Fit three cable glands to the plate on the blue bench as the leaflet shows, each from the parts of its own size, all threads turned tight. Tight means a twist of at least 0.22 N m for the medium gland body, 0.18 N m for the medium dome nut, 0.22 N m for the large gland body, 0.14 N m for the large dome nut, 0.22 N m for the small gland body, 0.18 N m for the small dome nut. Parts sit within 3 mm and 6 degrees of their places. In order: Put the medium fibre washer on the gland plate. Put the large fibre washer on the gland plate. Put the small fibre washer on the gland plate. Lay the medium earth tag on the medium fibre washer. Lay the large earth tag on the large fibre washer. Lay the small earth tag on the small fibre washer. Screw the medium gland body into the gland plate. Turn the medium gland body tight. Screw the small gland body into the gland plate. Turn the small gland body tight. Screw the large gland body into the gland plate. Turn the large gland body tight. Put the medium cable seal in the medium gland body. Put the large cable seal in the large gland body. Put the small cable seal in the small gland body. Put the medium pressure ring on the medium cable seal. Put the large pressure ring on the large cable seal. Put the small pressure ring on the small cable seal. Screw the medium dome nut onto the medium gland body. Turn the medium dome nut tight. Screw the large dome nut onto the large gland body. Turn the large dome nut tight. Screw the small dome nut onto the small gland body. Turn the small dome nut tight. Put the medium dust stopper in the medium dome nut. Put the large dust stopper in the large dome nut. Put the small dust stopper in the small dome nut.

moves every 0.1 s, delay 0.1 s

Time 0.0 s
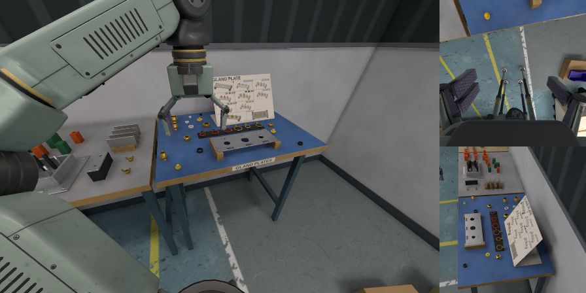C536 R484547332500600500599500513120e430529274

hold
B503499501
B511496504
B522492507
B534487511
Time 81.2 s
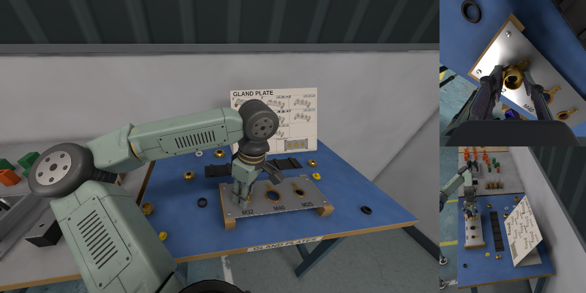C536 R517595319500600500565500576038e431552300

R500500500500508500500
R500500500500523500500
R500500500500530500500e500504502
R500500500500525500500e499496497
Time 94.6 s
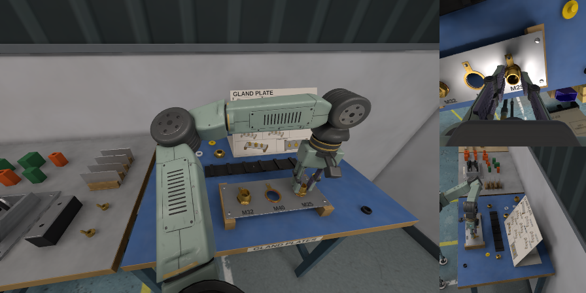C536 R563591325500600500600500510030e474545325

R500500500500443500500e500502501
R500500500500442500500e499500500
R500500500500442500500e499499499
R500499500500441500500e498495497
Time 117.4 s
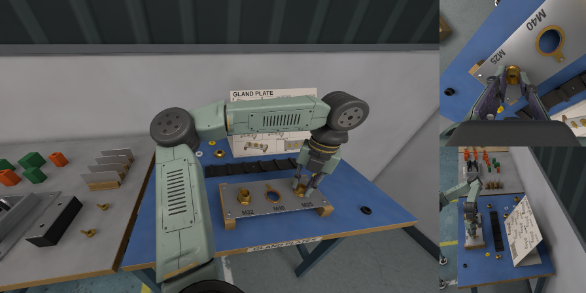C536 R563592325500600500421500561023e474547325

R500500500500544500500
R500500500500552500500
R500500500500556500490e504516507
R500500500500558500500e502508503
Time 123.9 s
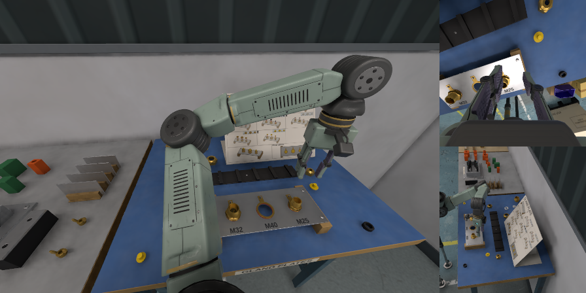C536 R563576325500600499598500480038e479547327

hold
hold
hold
hold
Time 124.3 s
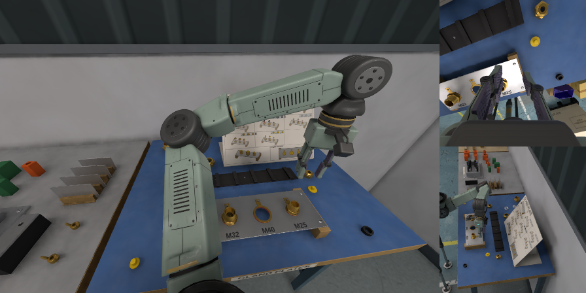C536 R563576325500600500598500480038e479547327

hold
R482502507500498500515
R463504516500496500500
R450505522500494500500e450499483
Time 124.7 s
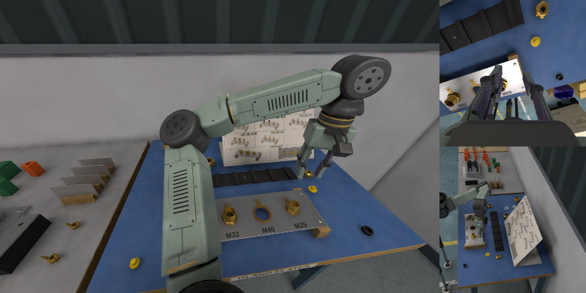C536 R558577327500600500598500482041e472549326

R449505522500493500500e451497479
R448505522500493500500e453502479
R447506523500493500500e456499475
R447506523500493501500e459498473
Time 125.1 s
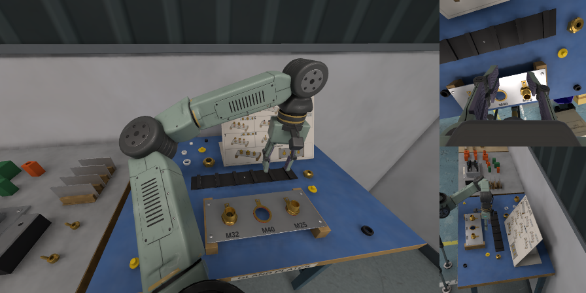C536 R537579336501600500600499491053e452549316

R447505522500493501500e464504476
R447506523500493501500e467503475
R448507523500493501500e471497472
R448506523500493501500e474500474
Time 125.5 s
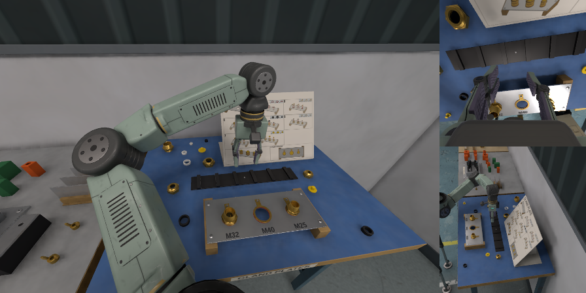C536 R515581346500600499600500502053e438549305

R449505524500493500500e478507480
R448506526501493500500
R448506526501493501500e485501482
R451505525500493501500e490493483
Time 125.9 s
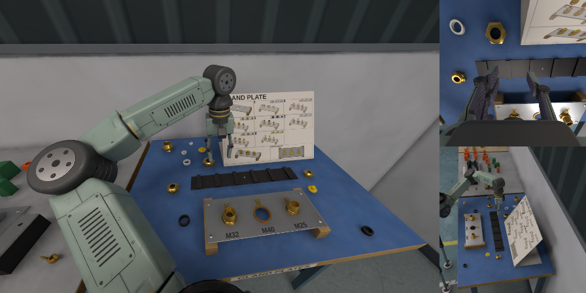C536 R493584356501600500599499512053e430552297

R450505527500493501500e492495486
R451505529501493501500
R451506530501493500500
R452506532501493500500
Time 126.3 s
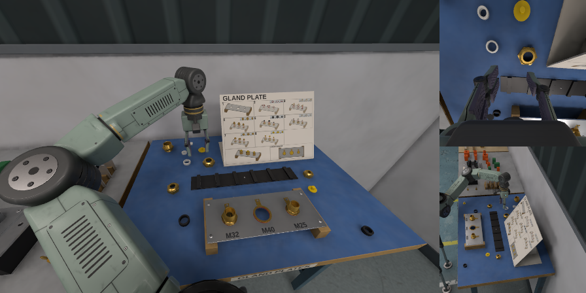C536 R470586369501600499597499523053e427552294

R453506533501493501500
R455506535500493501500
R457506537500493501500
R458507537501493501500
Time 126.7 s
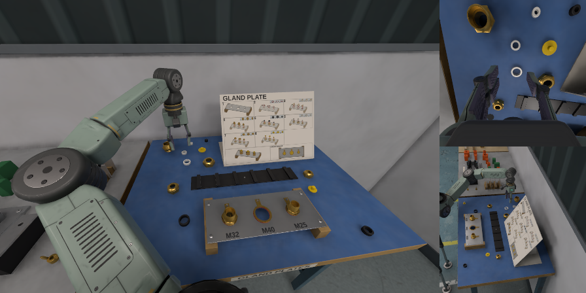C536 R453588381501600499595500531053e430554300

R458509537501494501500
R466512531501495501500
R475514524501496501500
R487510513
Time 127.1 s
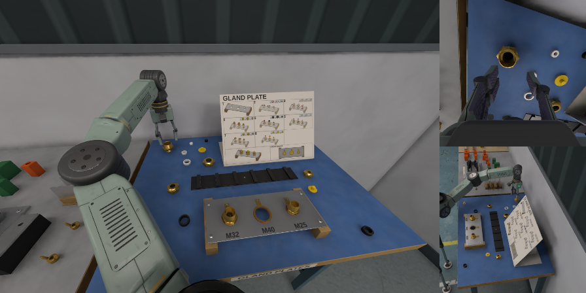C536 R437593394501600499592500539053e438557309

R496504505
hold
R502500501
hold
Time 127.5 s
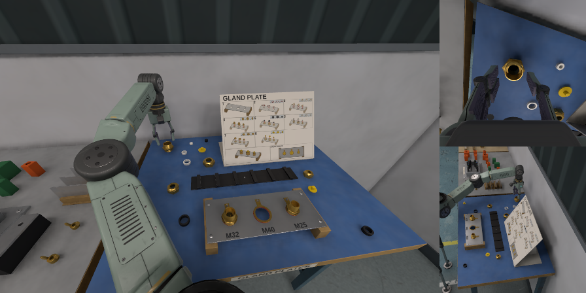C536 R434594397500600500592500540053e438557310

hold
R501507501
R502514501
R501517501
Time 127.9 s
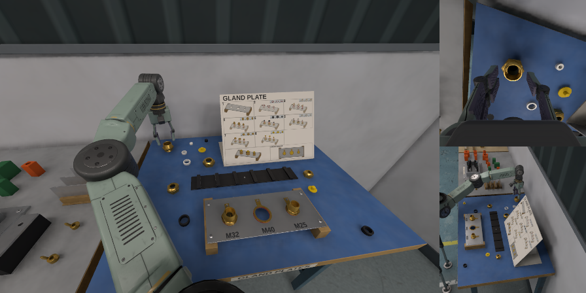C536 R435596397500600500592500540053e437559310

R500513500
R500508500
R500503500
hold
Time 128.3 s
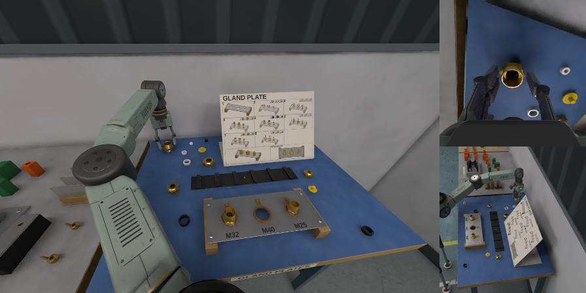C536 R435601397500600500592500540053e436561309

hold
R500499500500500500478
hold
hold
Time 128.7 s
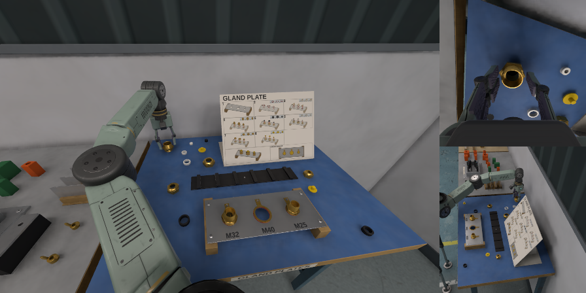C536 R435601397500600500592500540046e436560309

hold
hold
hold
hold
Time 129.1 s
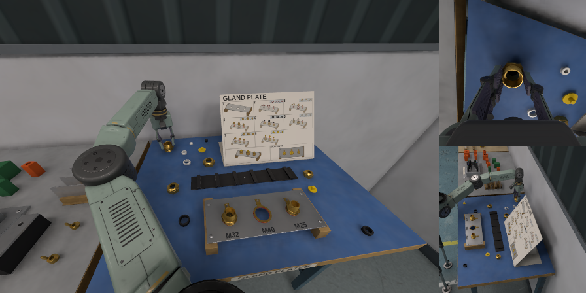C536 R435601397500600500592500540038e436560309

R500500500500500500490
R500496500
R500487500
R504476497501493500500
R511466490501479500500
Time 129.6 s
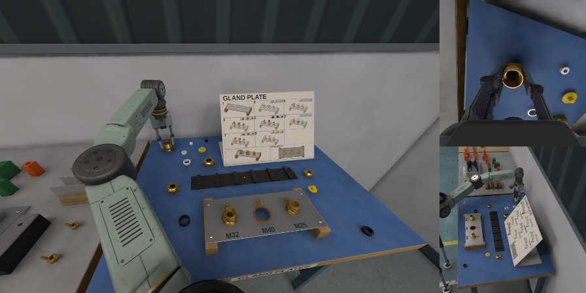C536 R435598397500600500591500541038e437558309

R521467479500465500500
R531476469499457500500
R538487463499453500500
R540494461500453499500
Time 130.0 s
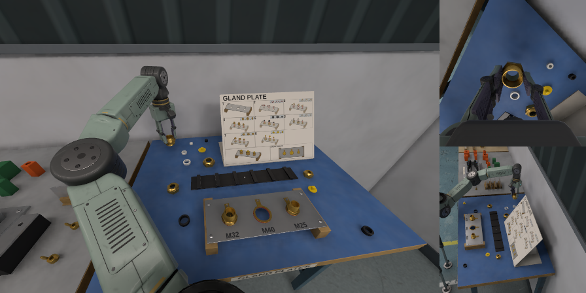C536 R445586387499600501559500581038e432551300

R541497460500452499500
R541498460499452499500
R542498460499451499500e495479476
R542498460500451499500e496483479
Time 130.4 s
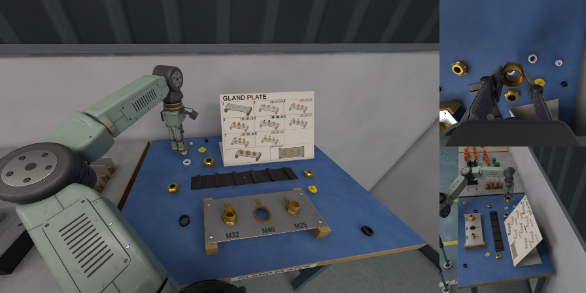C536 R462585371499600501494499600038e427545289

R541498460500452499500e496490484
R542499460499451498500e496498490
R542499460499451498500e496503496
R542498460499450499500e499499497
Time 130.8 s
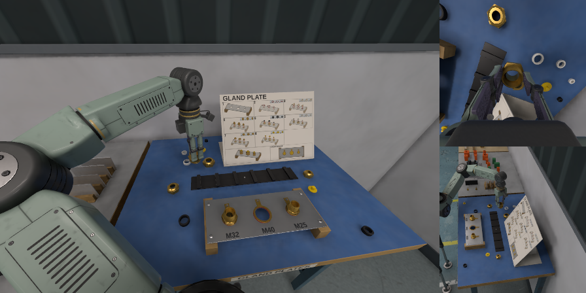C536 R479585354499600500431499573038e425542284

R541498461500452500500e502496499
R542498460500451499500e503497502
R542498460499451499500e504499507
R542498460499451499500e506502513
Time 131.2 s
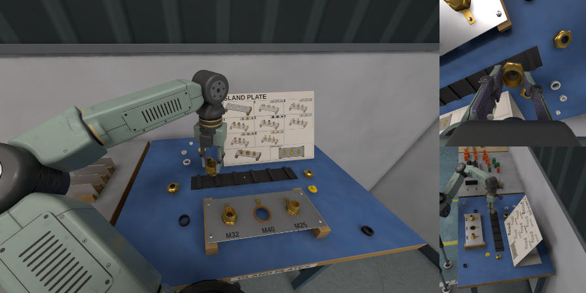C536 R496584338499600501401499512038e427541284

R543498460499451499500e509500516
R542498460500452499500e512501520
R541498461500452499500e516502525
R542500460499451499500e520497524
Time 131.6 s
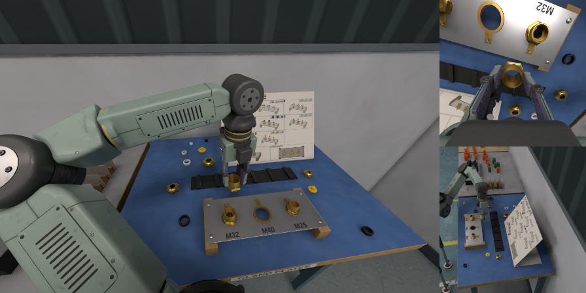C536 R513584321499600501416500445038e432541292

R538503465499458499500e521493521
R531507471499469499500e519493517
R520508481499481499500e513498513
R510505491
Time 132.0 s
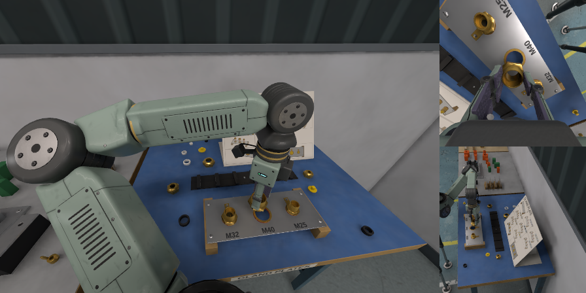C536 R527586308500600500456500410038e439538299

hold
hold
hold
R500504500
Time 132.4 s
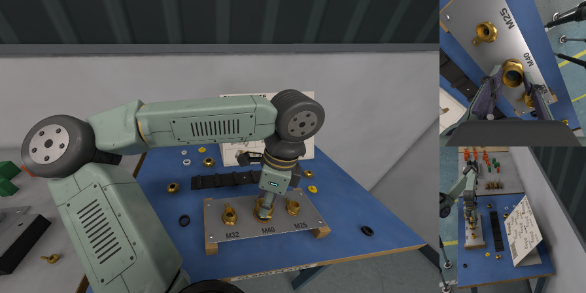C536 R529587307500600499459500409038e439538300

R500508500501500500500
R500510500
R500507500
R500504500
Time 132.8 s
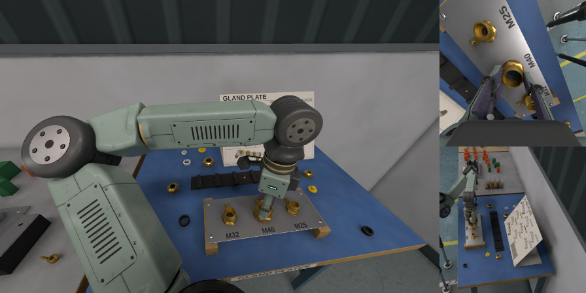C536 R529590307500600500459500409038e439539300

hold
hold
R500501500500514500500
R500501500500529500500e502521517
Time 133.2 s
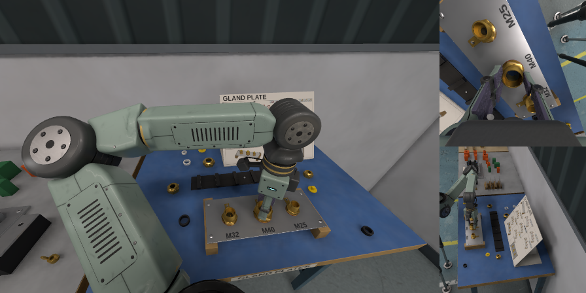C536 R529591307500600500454500411038e439540301

R500501500500544500500
R500501500500553500500
R500501500500558500500e507530522
R500501500500558500500e504514510
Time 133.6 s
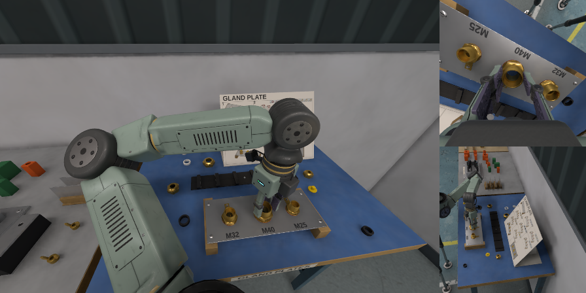C536 R529590307500600500408500462038e441552310

R501501500500559500500e502505504
R501501500500558500500e501504503
R501501500500559500500e501503502
R501501500500558500500e500498499
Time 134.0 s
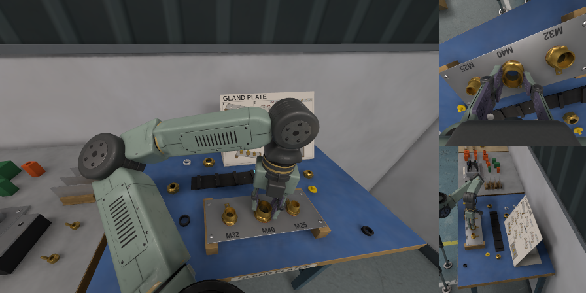C536 R529590307500600500410500543038e442554311

R501501500500558500500e500499500
R501501500500559500500e500498499
R501501499500558500500e501501501
R501500499500558500500e500499500
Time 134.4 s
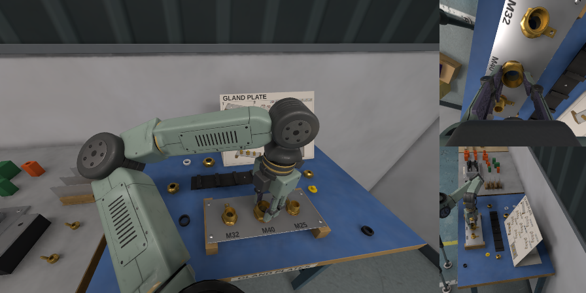C536 R529590307500600500470500595038e442553311

R500500499500558500500e500501501
R500500499500559500500e500501501
R500500499500559500500e501502502
R500500499500558500500e500498499
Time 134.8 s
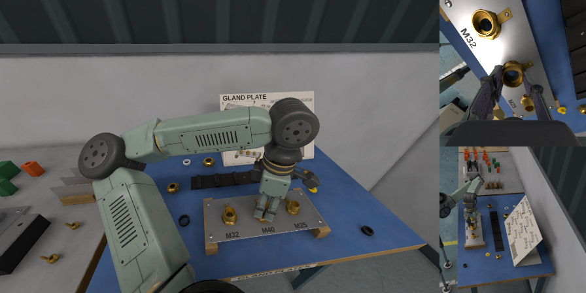C536 R529591307500600500551500586038e442553311

R500500499500558500500e501501501
R500500499500558500500e499500500
R500500500500558500500e499500500
R500500500500559500500e499499499
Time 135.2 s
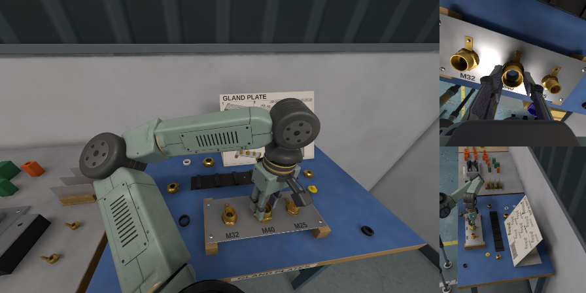C536 R529591307500600500598501521038e442553311

R500500500500558500500e498498498
R500500500500557500500e499499499
R500500500500557500500e500503502
R500500500500559500500e501506504
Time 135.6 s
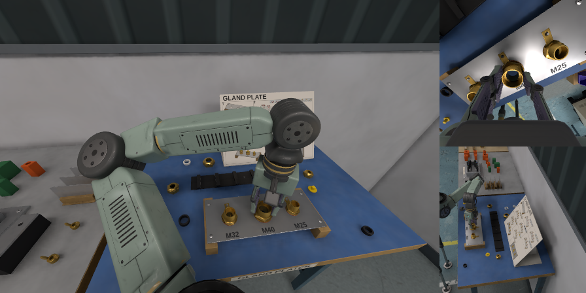C536 R529591307500600500581500442038e442553312

R500500500500558500500e501508505
R500500500500553500500e502511507
R500499500500535500500
R500499501500513500500
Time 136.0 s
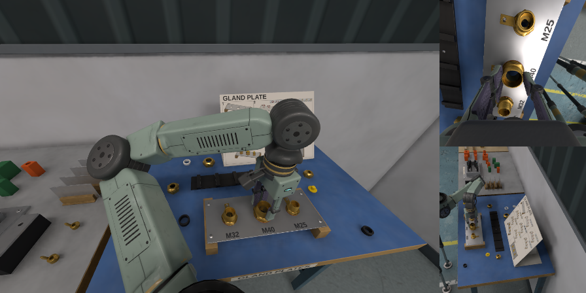C536 R529591307500600500524500403038e443557314

hold
hold
R500500501500494500510
R500500501500487500507
